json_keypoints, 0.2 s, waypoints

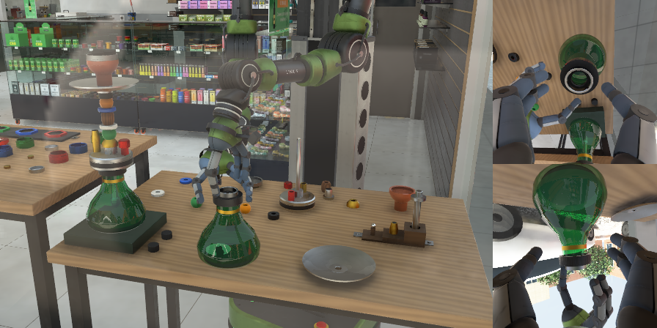R 547 46 828, 60 65 -47, -74 68 0, 101, tips 0 -59 145, 12 60 146, -12 58 146. L 586 88 886, -11 0 -99, 99 2 -11, 80, tips 0 50 145, 12 -47 147, -12 -47 147. Base. Camera 1451 727 1277, -79 -54 -31, -56 83 0
{"right": {"points": [475.0, -32.0, 884.5, 591.1, 4.8, 827.7, 502.0, 86.5, 827.4], "thumb": [0.0, -59.3, 145.2], "index": [11.5, 59.8, 146.5], "middle": [-11.5, 57.6, 146.2]}, "left": {"points": [598.8, 88.5, 1004.8, 635.8, 88.9, 880.2, 536.4, 87.0, 890.8], "thumb": [0.0, 49.7, 145.1], "index": [11.5, -47.2, 146.6], "middle": [-11.5, -47.5, 146.6]}, "base": [0.0, 0.0, 0.000]}

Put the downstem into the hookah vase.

{"right": {"points": [466.0, -42.6, 891.6, 582.2, -5.6, 835.2, 493.2, 76.1, 834.9], "thumb": [0.0, -59.7, 144.9], "index": [11.5, 58.2, 146.5], "middle": [-11.5, 57.5, 146.0]}, "left": {"points": [599.6, 88.4, 1004.9, 636.9, 88.8, 880.3, 536.9, 86.9, 891.0], "thumb": [0.0, 49.6, 145.1], "index": [11.5, -47.0, 146.5], "middle": [-11.5, -47.3, 146.6]}, "base": [0.2, 0.1, 0.000]}
